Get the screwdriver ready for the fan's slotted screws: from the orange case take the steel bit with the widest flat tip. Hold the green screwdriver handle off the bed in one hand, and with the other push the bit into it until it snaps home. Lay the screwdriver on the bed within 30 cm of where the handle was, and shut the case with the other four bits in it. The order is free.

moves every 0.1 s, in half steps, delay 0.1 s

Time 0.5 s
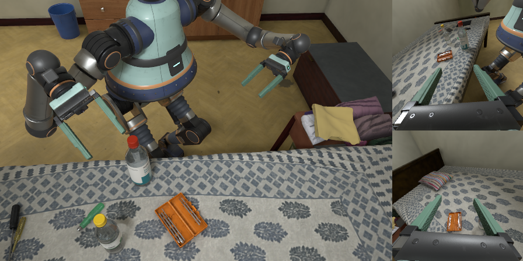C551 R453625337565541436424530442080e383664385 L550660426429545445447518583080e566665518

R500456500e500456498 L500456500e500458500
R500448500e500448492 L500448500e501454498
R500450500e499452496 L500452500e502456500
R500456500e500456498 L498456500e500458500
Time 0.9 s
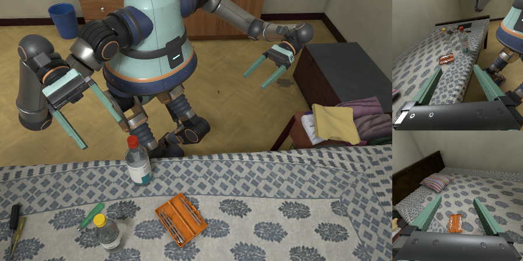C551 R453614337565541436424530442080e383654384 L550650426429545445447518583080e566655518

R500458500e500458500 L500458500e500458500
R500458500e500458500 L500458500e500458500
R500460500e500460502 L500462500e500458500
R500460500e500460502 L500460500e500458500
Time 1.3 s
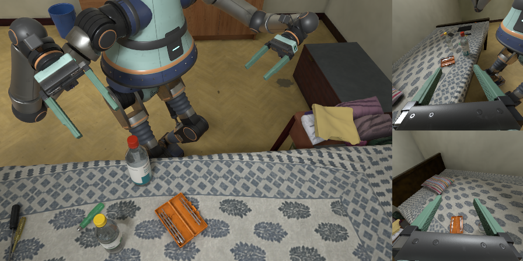C551 R453605337565541436424530442080e383645384 L550641426429545445447518583080e566646518

R500460500e500460502 L500460500e500458500
R500458500e500458502 L500458500e500458500
R500456500e500458500 L500456500e500458500
R500456500e500456498 L500456500e500458500
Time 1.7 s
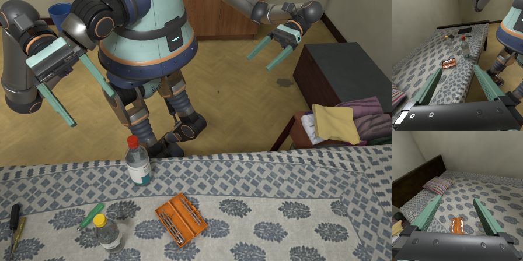C551 R453596337565541436424530442080e383636384 L550631426429545445447517583080e566637518

R500458500e500458500 L500458500e500458500
R500460500e500460502 L500458500e500458500
R500460500e500460502 L500460500e500458500
R500464500e501464504 L500464500e499460502
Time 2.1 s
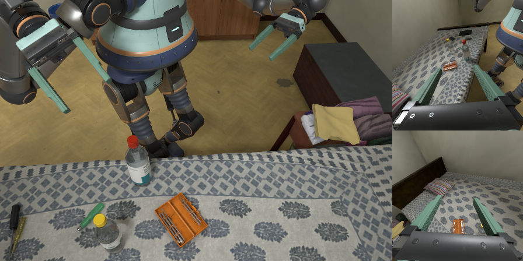C551 R453587337565541436424530442080e383627384 L550622426429545445447518583080e566628518

R500470500e501470510 L500472500e497464503
R500482500e500482508 L500482500e499476502
hold
hold
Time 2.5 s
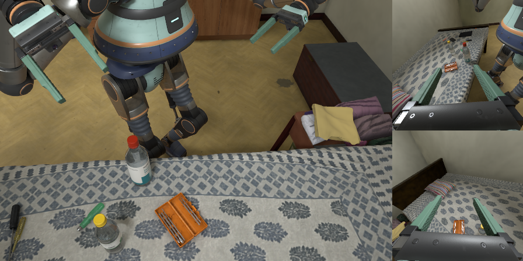C551 R453583337565541436424530442080e383622386 L550618426429545445447517583080e566622518

hold
hold
hold
R510538499507498502490
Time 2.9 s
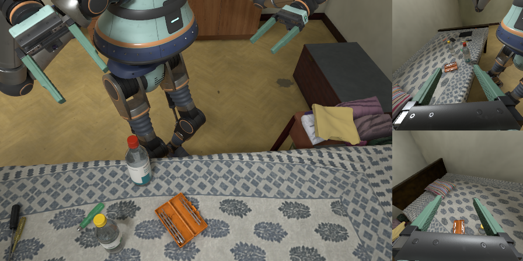C551 R453583337565541436424530442080e383622385 L550618426429545445447518583080e566622518

R518578499514494507480
R525604500517492510500
R527616499519490510482
R529620501521490509500
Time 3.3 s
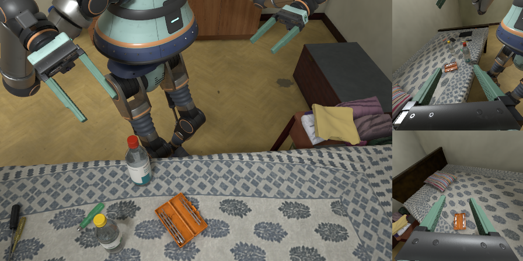C551 R458603337566552445426532442052e384630393 L550618426429545445447518583080e566622518

R531624498521490511489 L500500500
R531622498519490512500e492510527
R529624501521490511489
R527622501521490511500
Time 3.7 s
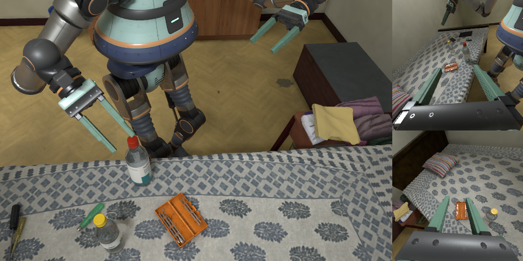C551 R465631336564565459427536442032e383634399 L550618426429545445447518583080e566622518

R529622501521490511489
R529622499521490511500
R529620499519490512488
R529620501519490512500
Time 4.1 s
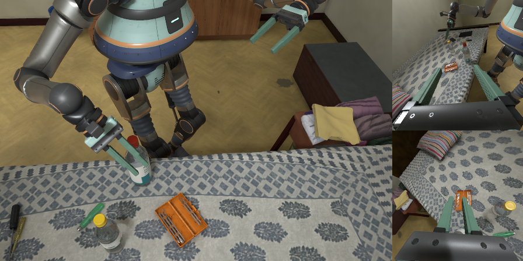C551 R471658336561576476428539442012e385635398 L550618426429545445447518583080e566622518

R527618501519492512488
R525618502519492510500
R523614502519492510500e547522484
R516602506514494507500
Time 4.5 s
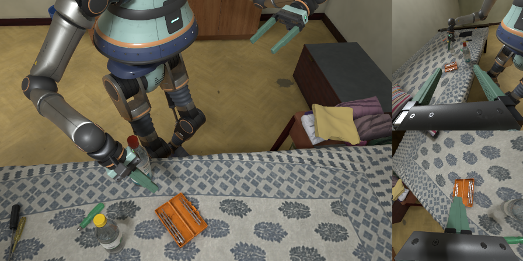C551 R477687336555583493429542443000e394638393 L550618426429545445447518583080e566622518

R508594508510496506500
R499584511505498503500
R493572512502498501500
R491566515
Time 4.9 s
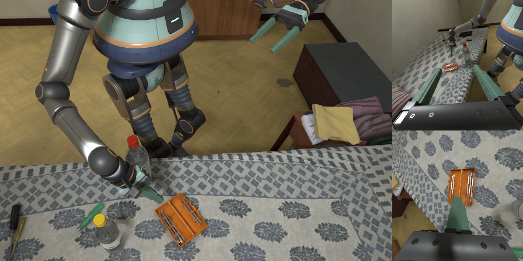C551 R476703339553585497429542444000e399642395 L550618426429545445447518583080e566622518

R491558513
R492548510
R494534508
R497518505
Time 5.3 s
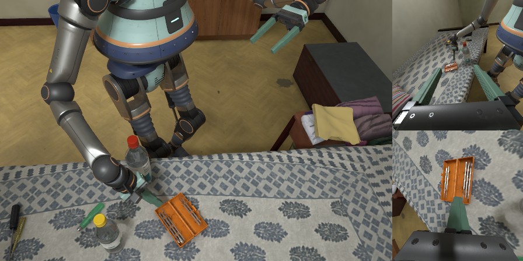C551 R475713341553585497429542443000e400644397 L550618426429545445447518583080e566622518

hold
hold
hold
R503510495
R508522490
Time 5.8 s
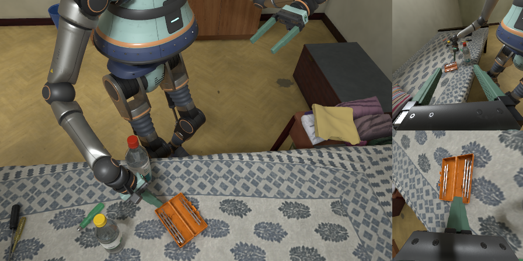C551 R475714341553585497429542443000e401645397 L550618426429545445447518583080e566622518

R514528488
R514528488
R510526491
R509522494
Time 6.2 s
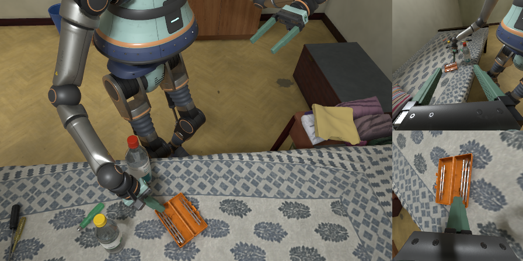C551 R477720338553585497429542444000e407646395 L550618426429545445447518583080e566622518

R505518497500502500500
R502514500
R500512500
R500510500
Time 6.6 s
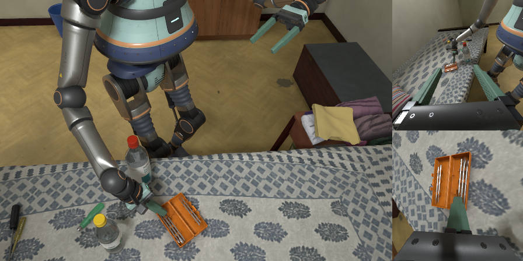C551 R478724338553585497429542444000e409647395 L550618426429545445447518583080e566622518

R500512500
R500510500
hold
hold
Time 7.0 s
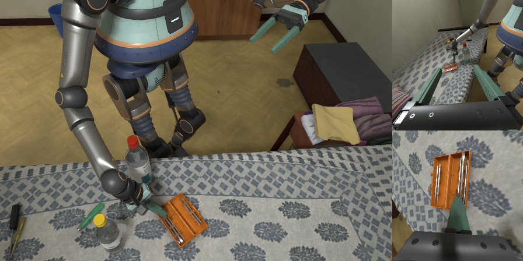C551 R478725338553584496429543444000e410647395 L550618426429545445447518583080e566622518

hold
R498506500
R498502500
R497498503e498504509
R494496508
R494496510
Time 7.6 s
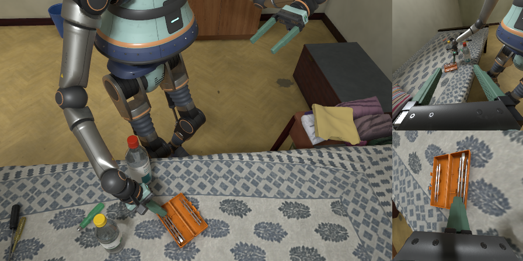C551 R477724339553585497429542444000e409647396 L550618426429545445447518583080e566622518

R492500508
R490500511
R492496510
R494488508
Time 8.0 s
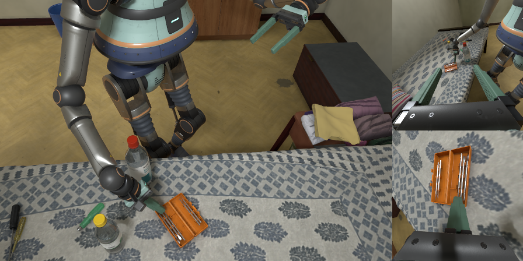C551 R476724341553585496429542444000e406647398 L550618426429545445447518583080e566622518

R497480503499500502510
R498480500494498516506
R500484502489498530505
R502488501485498537500
